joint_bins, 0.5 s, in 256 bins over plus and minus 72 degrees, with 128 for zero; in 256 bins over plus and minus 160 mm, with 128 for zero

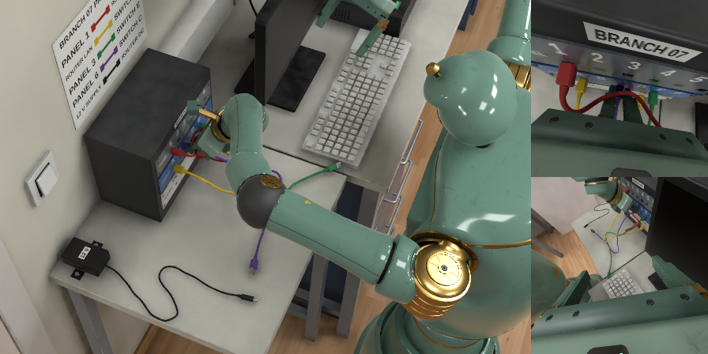R joints 7 103 13 120 -60 65 -60, 416 -277 308, 31 67 -67, 91 -41 0, 110. L joints 108 4 -116 75 -132 67 65, 644 -2 131, 62 -2 -78, -2 -100 0, 13. Torso joints 326. Base. Camera 73 947 1526, 23 -54 -81, -92 -40 1

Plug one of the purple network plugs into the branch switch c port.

130 127 127 129 127 129 129 255 130 129 127 134 126 130 132 0 128 128 128 128
